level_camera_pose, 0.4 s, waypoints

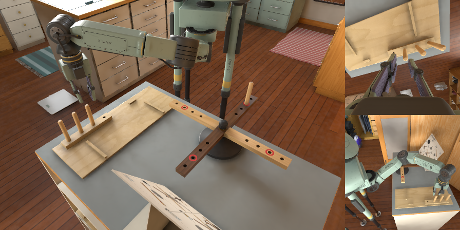R -325 515 679, 1 100 1, -85 1 -53, 29. Base. Camera 685, -2 67 74, 100 2 0
R419629420501600501415501447029 B500500500

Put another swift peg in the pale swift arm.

R416631419500600500415500447030
